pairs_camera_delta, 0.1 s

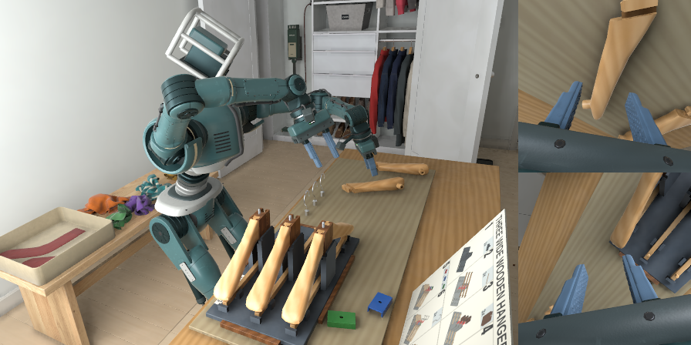R 182 -38 1085, 46 88 13, -86 48 -16, 44. L 400 -13 1432, 36 85 38, -3 -40 92, 54. Base. Camera 678, -6 -92 -40

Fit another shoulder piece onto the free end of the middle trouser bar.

R: position x=+0 y=+0 z=+0 | L: position x=+4 y=+10 z=+10 rotation rx=+2.4 ry=+3.7 rz=-2.7
